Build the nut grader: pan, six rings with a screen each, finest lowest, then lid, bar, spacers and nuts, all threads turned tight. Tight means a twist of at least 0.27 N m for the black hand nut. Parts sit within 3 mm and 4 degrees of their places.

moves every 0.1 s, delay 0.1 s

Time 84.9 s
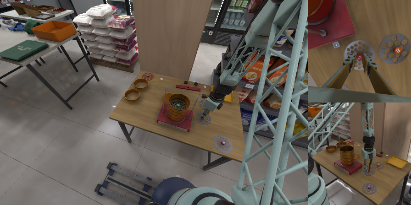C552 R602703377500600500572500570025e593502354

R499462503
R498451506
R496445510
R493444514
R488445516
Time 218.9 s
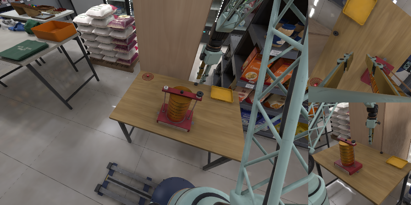C552 R592651433499600498520498402053e575489348

R516539542503463499500
R516539541503464499500
R517539542503466499500
R516539542502469500500
R516539541502471500500
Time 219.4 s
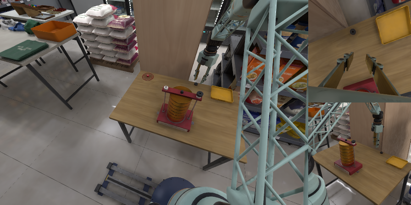C552 R599668452499600498570499428053e580508362

R516540541503472499500
R516540540503474499500
R515538537503476500500
R513536533503478500500
R510530526503480499500
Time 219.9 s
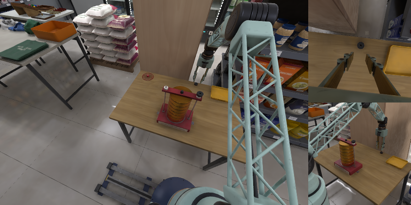C552 R608689473499600497596500471053e586542378

R507525520503482499500
R505519512503489499500
R503512506
R500506503
hold
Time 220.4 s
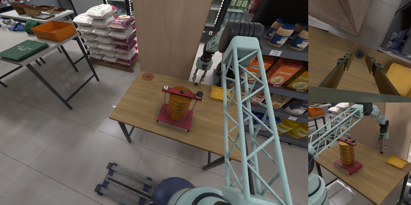C552 R610697479500600499599500487054e587553381

R500500500501500500500
hold
hold
R499504500
R499508501
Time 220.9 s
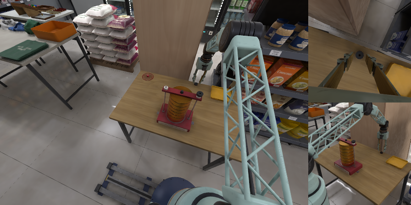C552 R610697479500600500599500487053e587552381

R500513501
R500514500
R500512500
R500509500
hold
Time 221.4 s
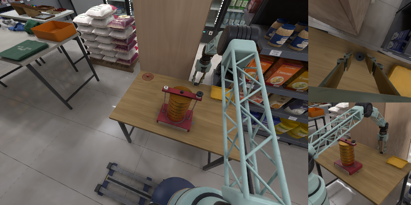C552 R610703479500600500599500487054e587557382

R500501500
hold
R500500500500499500481
hold
R500500500500500500500
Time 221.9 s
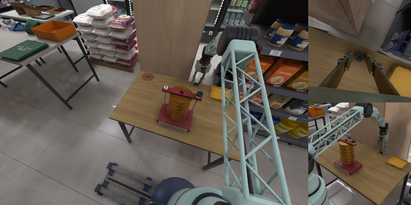C552 R610704479500600500599500488046e587557382

hold
hold
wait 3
R499495499500496500500
R497489497500491500500
R490480490500484500500
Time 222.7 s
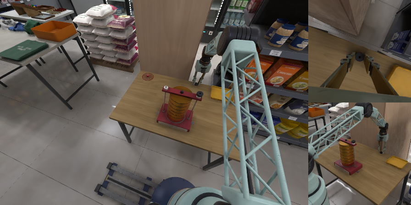C552 R610703479500600500599500489037e587556382

R482474482500478500500
R475467475500475500500
R471463470499473500500
R469463468498472500500
R467463467498471500500
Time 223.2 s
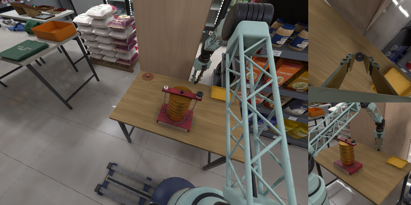C552 R601690470500600502596499527037e581534376

R467463467498469500500
R467464466497467500500
R467464467497466501500
R467464467497465501500
R467464466497463501500
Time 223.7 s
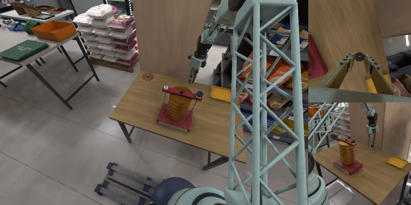C552 R583671453501600502567498575037e570508364

R466464466497462500500
R467465467498461500500
R467464467498461501500
R468464467497461501500
R467465467497461500500
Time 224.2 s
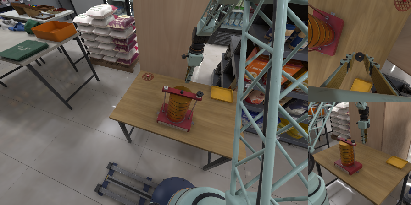C552 R566653436501600503505497600037e559487348

R466466466497461500500
R466467466497462500500
R466468466497464501500
R465468465498465501500
R465469464498467501500
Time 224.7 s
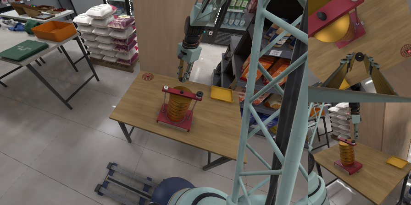C552 R547634417501600502436499577037e547467327

R464470463498468501500
R464471464497470500500
R464472464498471500500
R465476466498473501500
R468482467497474501500
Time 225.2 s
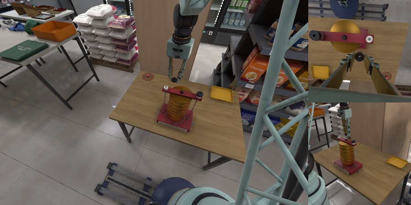C552 R529619398501600502405500532037e539455308

R474490473497476501500
R479498479498479501500
R487504487498487501500
R494507495
R498505499
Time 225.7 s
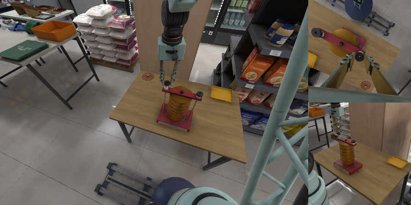C552 R518616387501600501400501498037e535452302

R500502500499500501500
hold
hold
R499502501
R499504500
